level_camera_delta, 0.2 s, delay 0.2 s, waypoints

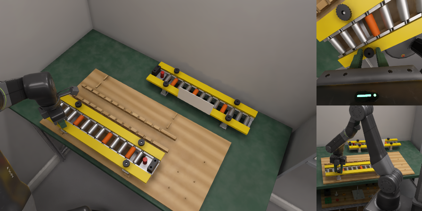R -321 820 445, 0 100 0, 58 0 -82, 33. Base. Camera 905, 5 84 54, 100 -6 0

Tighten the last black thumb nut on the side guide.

R500500501499415500500 B500500500
